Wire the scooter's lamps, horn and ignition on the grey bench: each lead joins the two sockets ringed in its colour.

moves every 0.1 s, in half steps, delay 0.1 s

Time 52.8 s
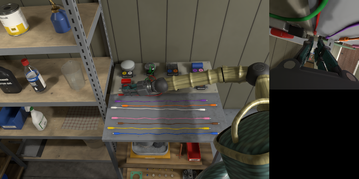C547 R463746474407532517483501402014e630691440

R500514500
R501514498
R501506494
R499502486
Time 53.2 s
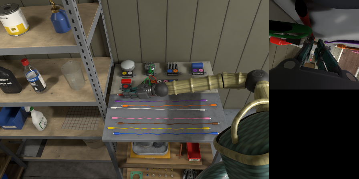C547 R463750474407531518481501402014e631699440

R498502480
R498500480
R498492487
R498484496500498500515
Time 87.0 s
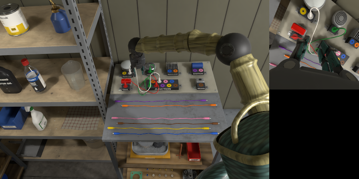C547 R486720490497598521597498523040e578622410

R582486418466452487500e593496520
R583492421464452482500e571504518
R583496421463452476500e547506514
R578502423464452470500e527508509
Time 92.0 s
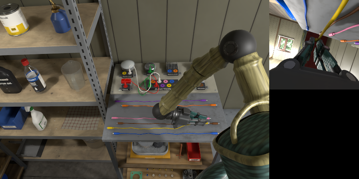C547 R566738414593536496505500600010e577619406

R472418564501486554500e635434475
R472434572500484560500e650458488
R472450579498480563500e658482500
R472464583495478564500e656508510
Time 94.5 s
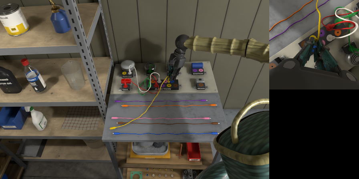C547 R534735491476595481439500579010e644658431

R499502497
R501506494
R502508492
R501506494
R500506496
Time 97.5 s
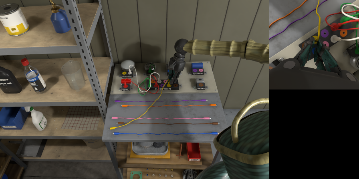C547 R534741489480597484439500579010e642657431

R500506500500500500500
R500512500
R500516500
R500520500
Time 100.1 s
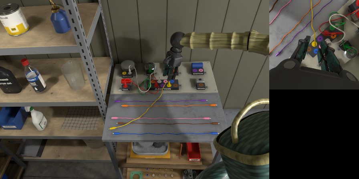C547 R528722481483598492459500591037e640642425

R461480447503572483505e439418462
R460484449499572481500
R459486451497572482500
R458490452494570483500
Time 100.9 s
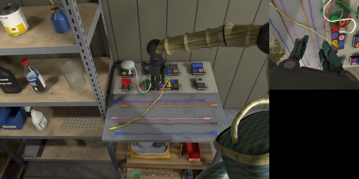C547 R511716460507600494561501580046e608615410

R451498462481570484500e426504492
R450502464478570487500e438514499
R450504466476568490500e452520507
R449504468474568494500e468522511
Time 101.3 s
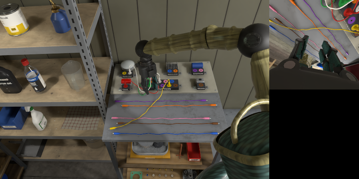C547 R500716451510596475593500537046e591615408

R451504469473568496500e480524514
R453508470470566499500e497524517
R453508470469566505500e513522521
R453510473469568510500e530520524
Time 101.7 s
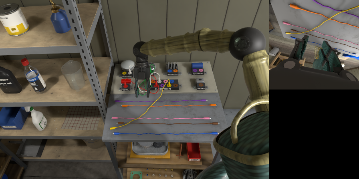C547 R489717444494588454599500487046e586620410

R454512471470566512500
R455514469468566519500
R455516469468566523500
R456522468470564527500
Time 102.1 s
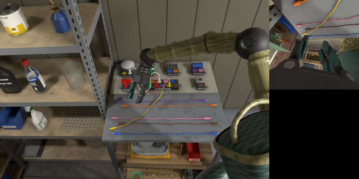C547 R478720438460574446580500440046e594623415

R457526463474564533500
R455532458478562538500
R457534459481558537500
R466532466487542530500e575620558
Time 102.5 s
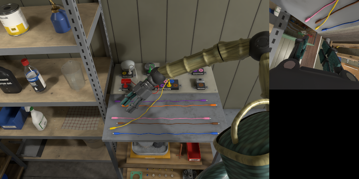C547 R468727429423550461545500411046e611634424

R477526475495528520500e549606543
R478524478497520517500e538608538
R478524478497518517500
R478530478497516512500
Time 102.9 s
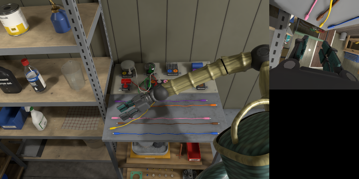C547 R462733423410536476525500403046e622657434

R470544476499512509500
R465550473
R472546484
R485528494
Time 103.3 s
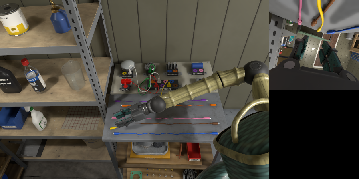C547 R455742418407531482518500402046e624684440

R495512497
hold
hold
hold
R490504494500498496476
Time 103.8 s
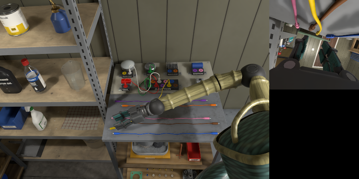C547 R454745418407531482518500402046e622690440

R479510492501498494500
R477512491502498492500
R484512495502498492500
R489514496501498494500
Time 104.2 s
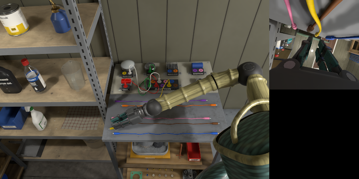C547 R451747416408535481520500402022e616685440

R492520498
R496518500
R496512500
R497506498
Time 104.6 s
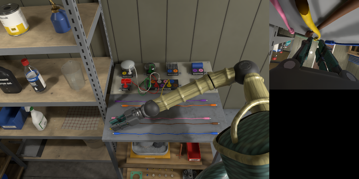C547 R449750416409537481521500402022e612683440

R498504499
R498504499500500500479
hold
hold
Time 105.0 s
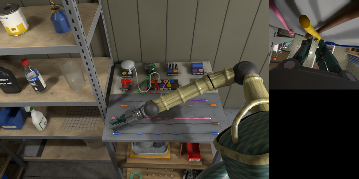C547 R448751416409537481521500402020e612684440

R500504500
hold
hold
R504482505
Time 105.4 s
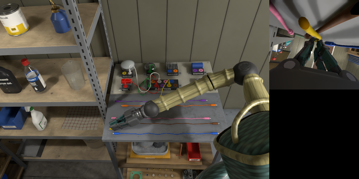C547 R448751416409537481521500402011e612684440

R507458509
R509440517500496496500
R508438526502494489500e476362470
R507440532504494486500
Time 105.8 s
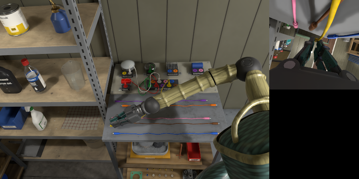C547 R450743418410538480522500402011e612673438

R506446534506492482500e456356449
R503454539506488478500e437358438
R500462539508486475500e428374433
R500462544510484471500e425394431
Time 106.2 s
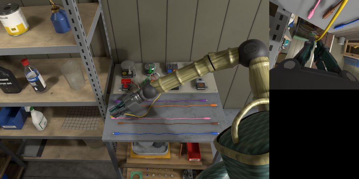C547 R451732426417549476528500404011e603643428

R501460558515478462500e404406423
R500460574520470454500
R497464580524466451500
R496472581528462452500
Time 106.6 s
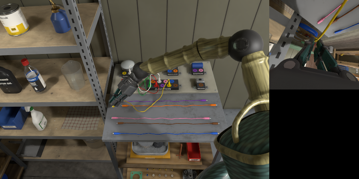C547 R452723439438572469544500410011e583623411

R503480583533458455500
R504486581536456458500e400542476
R503490578537454464500e432560505
R506498580537454468500e454566519
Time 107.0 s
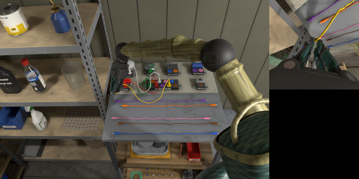C547 R452717457475594476569500428011e558625401

R511504585538452474500e466560519
R512508586538448478500e477550516
R514512587538446483500e482534510
R518518592540446487500e493514505
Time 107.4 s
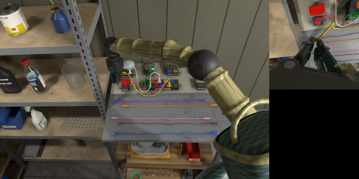C547 R454717475500600499591499458011e550638405

R518524592537444492500e507508509
R517528593534446497500e518508517
R518540596528452500500e525520529
R518552596523458500500e525538536
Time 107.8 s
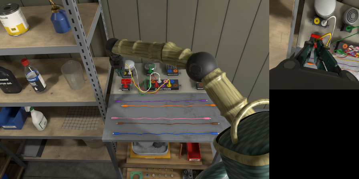C547 R458720495502596527600499496011e550641407

R511562580515472502500
R504564556
R499552530
R498540511
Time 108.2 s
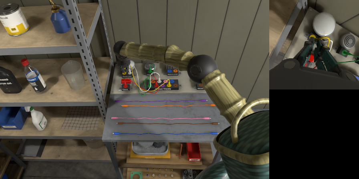C547 R461731513496593537599498516011e552651414

R501522503
hold
hold
hold
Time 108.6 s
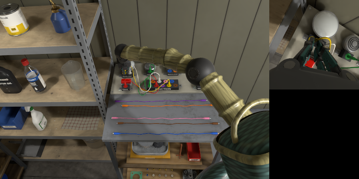C547 R461736514495593537599499516011e552655415

hold
R498502499
R497502498
R492504498
R490506497
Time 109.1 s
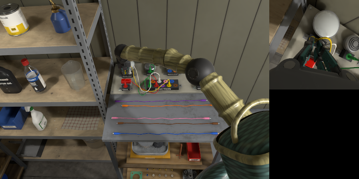C547 R460737514495593537599499516011e552655415

R492508498501500498500
R494508499
R497510498
R498510499
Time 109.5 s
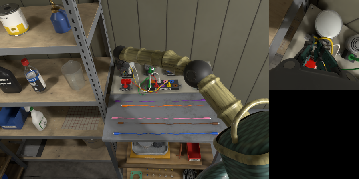C547 R459739514496593537599498516011e550657415

R500510500
R500512500
R500514500
R500516500
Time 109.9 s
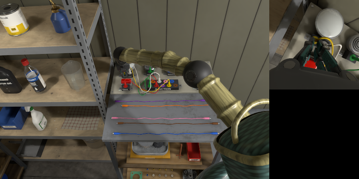C547 R459740514496592538599498516011e549658415

R500520500
R499524502
R499528502
R499532502
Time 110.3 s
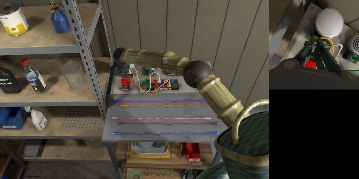C547 R459741514495592539599498516011e549657415

R500532500
R499502502498500499500
R500502500
hold
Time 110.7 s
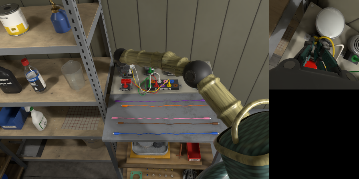C547 R459742514496592539599498516011e549657415

hold
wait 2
R501500498496498500500
R501498498
hold
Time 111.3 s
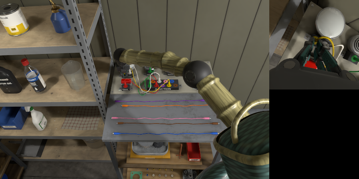C547 R459742514495592538599498517011e549658415

hold
R501498498500500500510
R499494497500500500512
R501474491
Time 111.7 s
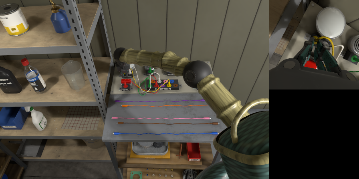C547 R459742514495593538599498517019e549658415

R503452479500500500505
R505428452498504499500
R505418424494512499506
R502426409484530500500e505428464
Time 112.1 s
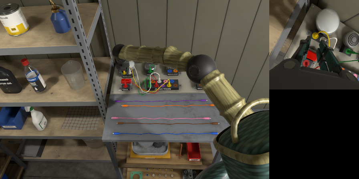C547 R460730506496593537599498515031e551648412

R498446404474546501505e494458471
R494466411468556502500e488484481
R494476415464560507506
R495482421461562512500
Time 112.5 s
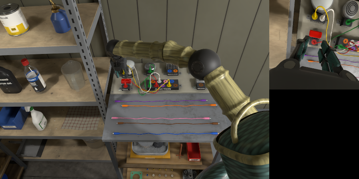C547 R459719486504598519598500479043e551636405

R499488426460562516500
R500496428459560522500
R502500429458558529500
R507502432461556535500e598470534
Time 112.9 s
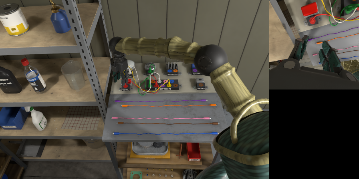C547 R459717470493599491579500438046e557632406

R509504433463554539500
R512508433468552544500
R514514432471550550500
R515520430473546554500
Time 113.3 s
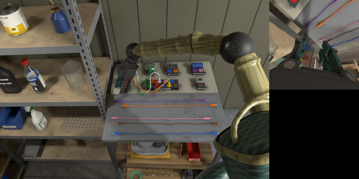C547 R461719456457587477548501412046e579625412

R517524431478544554500
R517532431484540555500
R517536431487536555500
R515538442492528546500
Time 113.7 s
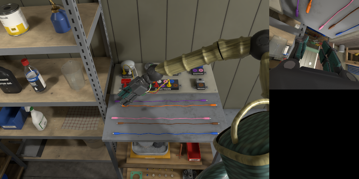C547 R464725440421560486518501402046e610631422

R512540452495522536500
R507540453498518531500
R503544455498514527500e548656537
R498556460499508518500
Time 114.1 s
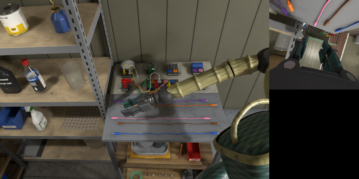C547 R466733429407537499502501400046e630662435

R491558467499504509500
R489548480
R493530491499500502500
R497514498
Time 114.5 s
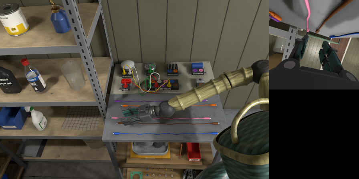C547 R465744423405531501499500400046e632683439

hold
hold
hold
R491504499500500500476
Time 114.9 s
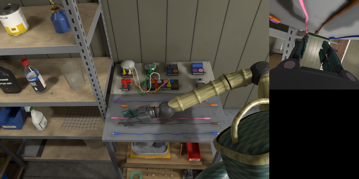C547 R465745423405531501499500400046e632685439

R483510502500498500500
R480512502
R485512503500498500500
R490514501
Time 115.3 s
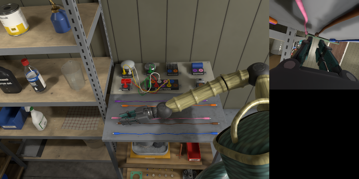C547 R461747423405531500500500400022e629687439

R493518500
R494518499
R496512500
R498506499
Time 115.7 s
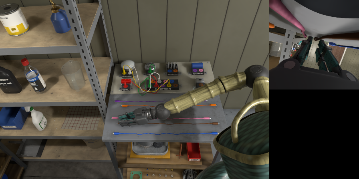C547 R460751423405531500500500400022e627691440

R500504500
R500504500
hold
hold
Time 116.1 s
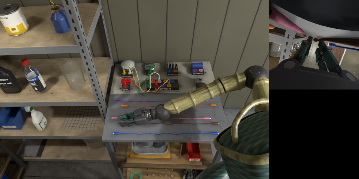C547 R460751423405531500500500400022e627692440

R500502500501500498478
hold
hold
hold
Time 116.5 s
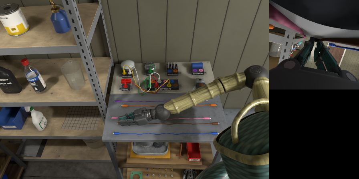C547 R460751423405531500500500400011e627692440

hold
R499502502
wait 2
R505480503
R515454506
R526432511500496493500
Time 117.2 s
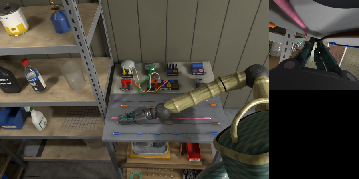C547 R461748424405531500500500400010e627690440

R534426517499492486500
R535430523499490481500
R533444524502488476500
R530456527503488471500
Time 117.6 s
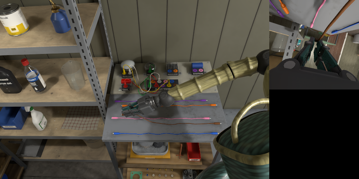C547 R468734428409541495506500400010e631665436

R530462527503486471500e471362446
R534464529505484468500e465374440
R542464536507478460500e450370431
R547464542509474452500e435376425
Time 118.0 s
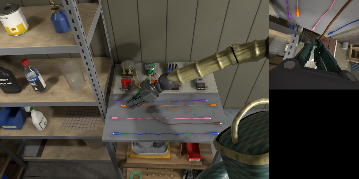C547 R476725435421560486517500402010e626636424

R554466546513468445500e424394428
R563472551519462444500
R571478553523458444500
R574486552528456444500
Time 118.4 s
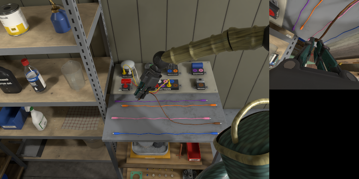C547 R488718445454586479542500409010e612614410

R578492553530454448500e432464458
R580498554532452454500e448472465
R584506554535450460500e464474467
R586510555536446466500
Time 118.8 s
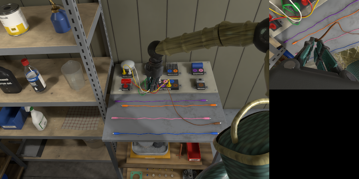C547 R506717457492599491570499429010e600606401

R589516554535446472500
R592522556535448476500e510476476
R591534558532452481500e522484485
R588544559528456488500
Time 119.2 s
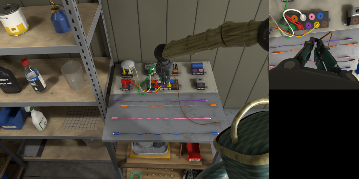C547 R525720469509598517592498461010e599600395

R572554551517470494500
R553560540508486498500
R531556525e499522525
R513542510e494518518
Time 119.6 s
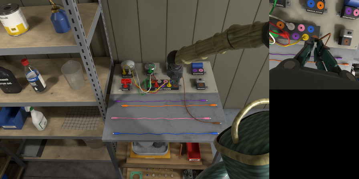C547 R539732479509595529598498478010e604601397

R504522500e492510509
Re496502502
R500500500
hold
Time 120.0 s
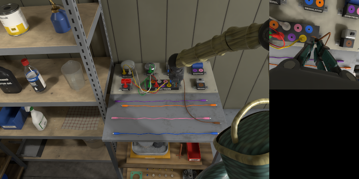C547 R540736480509595530598498478010e603604399

hold
hold
R498500499
R496502500
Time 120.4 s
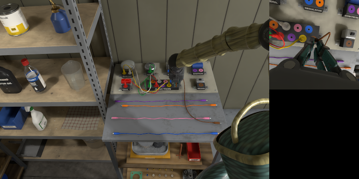C547 R541736480509595530598498478010e603604399

R493506500501500498500
R493508500
R496510500
R500510500
